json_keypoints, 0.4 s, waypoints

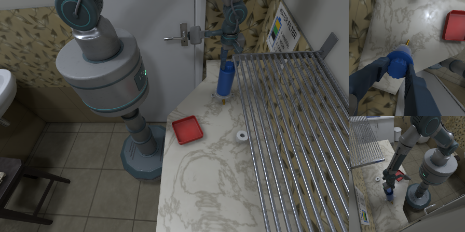R 547 79 222, -1 1 -100, -98 -19 1, 43. Camera 436 -597 798, -14 55 -83, 99 10 -10
{"arm": {"points": [547.7, 77.3, 342.0, 577.4, 84.5, 221.8, 516.0, 72.5, 222.2]}}

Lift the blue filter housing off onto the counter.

{"arm": {"points": [556.4, 65.6, 342.4, 571.6, 87.5, 222.4, 542.4, 43.3, 222.3]}}
